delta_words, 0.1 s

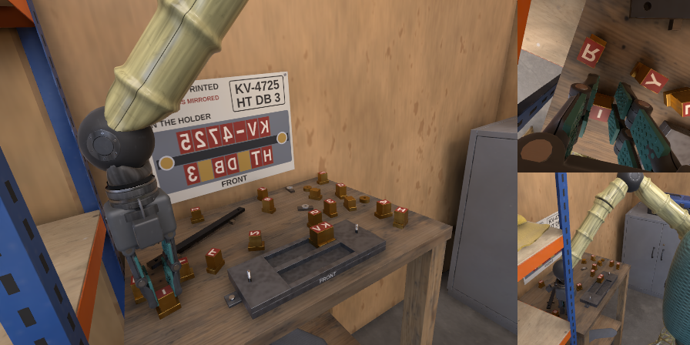R -188 274 324, 0 100 -1, 82 0 58, 23. Base. Camera 316, -4 32 95, 99 11 0

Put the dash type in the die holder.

R up 12 close 23 B500500500
